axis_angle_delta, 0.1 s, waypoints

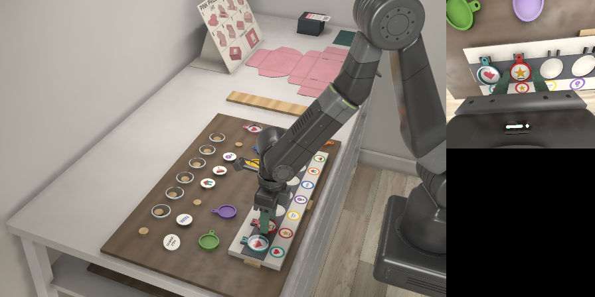R 440 119 49, 0 0 -100, -2 -100 0, 47. Base. Camera 223 1006 886, 30 -77 -56, -93 -37 2

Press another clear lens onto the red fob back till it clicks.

position: 0.0 0.0 0.6; rotation: -0.23 0.21 -0.95 0.8; gripper: 4.6
base: 0.0 0.0 0.0
